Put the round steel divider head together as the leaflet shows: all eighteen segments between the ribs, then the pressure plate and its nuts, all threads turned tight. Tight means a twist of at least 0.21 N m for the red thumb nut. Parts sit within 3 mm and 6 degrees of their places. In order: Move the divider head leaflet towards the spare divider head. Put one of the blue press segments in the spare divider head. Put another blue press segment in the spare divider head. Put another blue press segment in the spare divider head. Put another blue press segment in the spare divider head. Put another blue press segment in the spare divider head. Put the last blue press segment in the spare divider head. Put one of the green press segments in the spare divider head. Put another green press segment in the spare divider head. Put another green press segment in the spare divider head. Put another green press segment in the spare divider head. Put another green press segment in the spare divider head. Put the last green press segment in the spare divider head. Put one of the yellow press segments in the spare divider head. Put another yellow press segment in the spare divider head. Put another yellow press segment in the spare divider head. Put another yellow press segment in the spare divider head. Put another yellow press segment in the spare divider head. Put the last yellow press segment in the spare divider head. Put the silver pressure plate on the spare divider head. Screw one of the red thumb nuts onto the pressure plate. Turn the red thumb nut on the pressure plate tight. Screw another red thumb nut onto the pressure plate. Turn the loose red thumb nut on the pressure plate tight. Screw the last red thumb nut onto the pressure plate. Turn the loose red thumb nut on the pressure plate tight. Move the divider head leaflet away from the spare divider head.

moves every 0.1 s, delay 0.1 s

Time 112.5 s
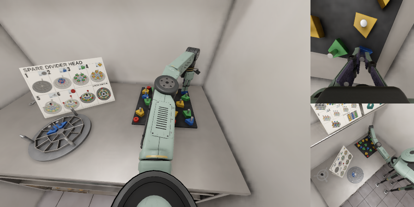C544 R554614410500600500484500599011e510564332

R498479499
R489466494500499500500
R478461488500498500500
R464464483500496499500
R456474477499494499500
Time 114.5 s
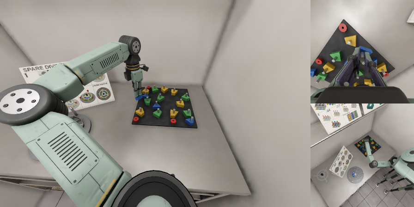C544 R471593366500600501435499576011e429546287

R449501474499488500500
R448500473500488500500
R449500474500488500500
R449500474500488500500
R449500474499488500500
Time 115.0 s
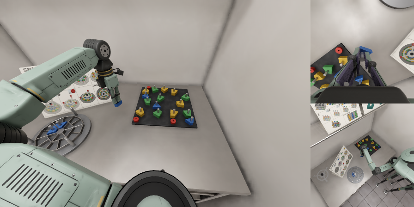C544 R443593352500600501419500559011e419548266

R449500474499489500500
R448500473499489501500
R448500473500489501500
R450500474500490500500
R447500473500490500500e500497477
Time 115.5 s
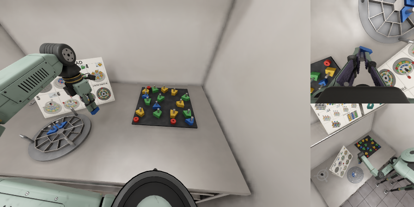C544 R416593338500600500409500542011e416550249

R447500473500490501500e502494478
R449500474500491501500e501499483
R449502474500492501500
R450507474500493501500
R453511475500494501500
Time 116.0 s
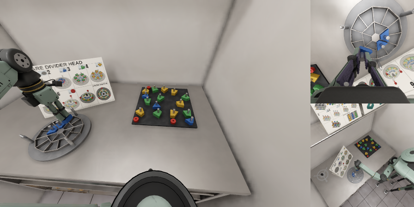C544 R386593322500600500403500524011e415551238

R461519480500495501500
R473525487500497500500
R487525494
R496519498
R500510500
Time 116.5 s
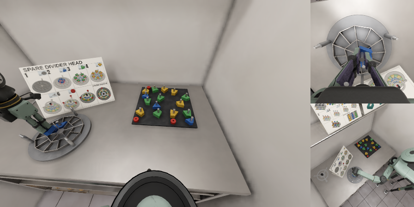C544 R371603314501600500402501518011e414556236

hold
hold
R501491502500501500500
R502482503500503500500
R504477506499509501500
